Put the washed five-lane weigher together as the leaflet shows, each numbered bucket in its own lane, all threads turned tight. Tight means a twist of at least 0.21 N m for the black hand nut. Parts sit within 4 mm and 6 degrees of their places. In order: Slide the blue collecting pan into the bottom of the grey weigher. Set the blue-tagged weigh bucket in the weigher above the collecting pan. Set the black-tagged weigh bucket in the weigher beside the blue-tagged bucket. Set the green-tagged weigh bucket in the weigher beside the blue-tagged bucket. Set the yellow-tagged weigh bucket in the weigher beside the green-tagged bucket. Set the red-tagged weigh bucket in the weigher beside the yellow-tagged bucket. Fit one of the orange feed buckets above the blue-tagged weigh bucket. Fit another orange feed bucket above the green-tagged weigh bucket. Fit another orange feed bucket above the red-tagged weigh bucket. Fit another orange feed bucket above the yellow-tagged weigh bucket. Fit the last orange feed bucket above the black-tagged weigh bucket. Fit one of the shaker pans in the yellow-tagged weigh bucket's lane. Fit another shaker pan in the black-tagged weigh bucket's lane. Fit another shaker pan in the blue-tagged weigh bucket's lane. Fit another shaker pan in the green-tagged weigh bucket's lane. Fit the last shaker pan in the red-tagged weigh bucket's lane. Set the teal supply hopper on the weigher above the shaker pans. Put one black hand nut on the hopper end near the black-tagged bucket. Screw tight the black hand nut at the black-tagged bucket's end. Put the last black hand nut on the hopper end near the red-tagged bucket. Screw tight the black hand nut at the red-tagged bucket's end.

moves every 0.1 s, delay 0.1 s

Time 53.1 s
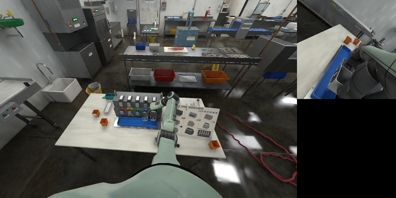C545 R516690390490600500401490507050t520522648i531591650m508591650r487552567e529639310 E526545

R501502504
R501502503
R500504501
R500505500
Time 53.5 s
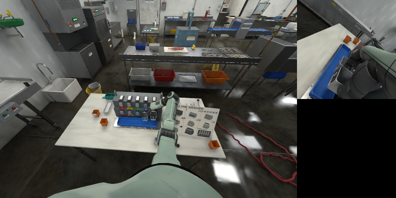C545 R516691392490600501401490507050t520522648i531591650m508591650r487552567e530638311 E526545

R500505500
R500505500
R500505500
R500505500
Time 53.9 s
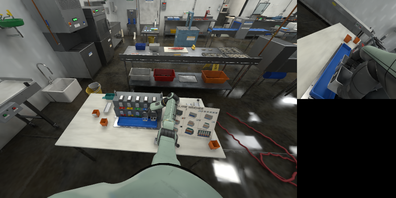C545 R516694392490600501401490507050t520522648i531591650m508591650r487552567e530638311 E526545

R500504500
R500504500
R500504500
hold
